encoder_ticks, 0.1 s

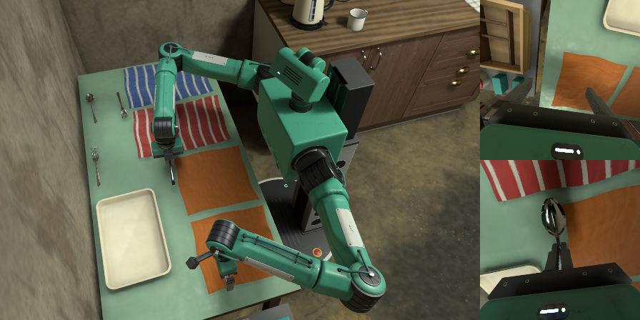R joints 96 33 -92 110 -86 89 -9, 524 -97 876, 1 0 -100, -100 7 -1, 6. L joints 142 74 -125 114 108 -99 37, 460 426 1005, 0 0 -100, 0 -100 0, 110. Torso joints 498. Base. Camera 577 858 2139, -20 -56 -80, -95 31 2
3137,2428,996,3302,1068,3057,1944,6,3667,2893,626,3349,3279,919,2473,110,498,0,0,2048

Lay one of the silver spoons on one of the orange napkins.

3134,2407,1001,3345,1071,3055,1999,5,3667,2893,626,3349,3279,919,2474,110,498,0,0,2048
